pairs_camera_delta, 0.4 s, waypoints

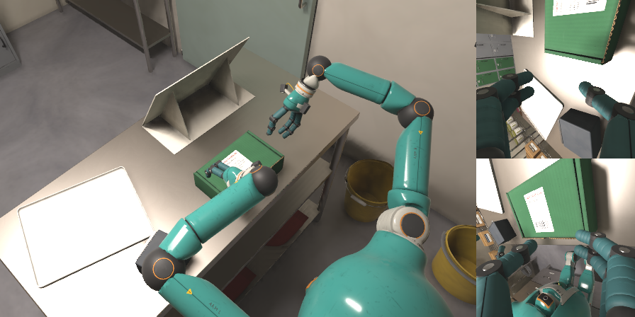R 124 -86 1303, -47 75 46, 69 -1 73, 51, tips 0 -34 146, 12 34 147, -12 34 147. L -53 71 1179, -48 8 88, 54 81 22, 61, tips 0 41 145, 12 -38 146, -12 -37 146. Base. Camera 1158, 0 -61 -79

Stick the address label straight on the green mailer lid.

R: position x=+61 y=-65 z=-5 rotation rx=-0.2 ry=+0.1 rz=-0.4 grip=-1 thumb thumb_x=+0 thumb_y=+0 thumb_z=+0 index index_x=+0 index_y=+0 index_z=+0 middle middle_x=+0 middle_y=-1 middle_z=+0 | L: position x=-7 y=+15 z=-62 rotation rx=-0.2 ry=-0.1 rz=-0.1 grip=-1 thumb thumb_x=+0 thumb_y=+0 thumb_z=+0 index index_x=+0 index_y=+0 index_z=+0 middle middle_x=+0 middle_y=+0 middle_z=+0 | base forward=+0 left=+0 turn_left=+0.0
